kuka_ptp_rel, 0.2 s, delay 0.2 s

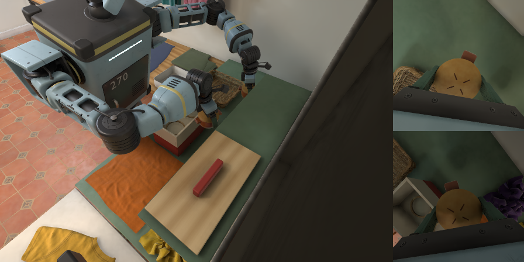R joints 102 10 -90 93 -99 77 -152, 459 66 208, 14 21 -97, 83 -56 0, 89. L joints 109 60 -111 93 -100 64 -125, 530 409 135, 22 7 -97, 32 -95 1, 89. Torso joints 485. Base. Camera 701 -460 817, -32 55 -78, 86 51 1

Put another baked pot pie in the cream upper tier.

R: PTP_REL {A1 0.29, A2 1.34, A3 -0.43, A4 8.23, A5 -2.06, A6 1.82, A7 11.14}
R: GRIP(86.9)
L: PTP_REL {A1 1.68, A2 0.84, A3 0.68, A4 3.39, A5 -0.08, A6 2.77, A7 2.95}
L: GRIP(86.4)
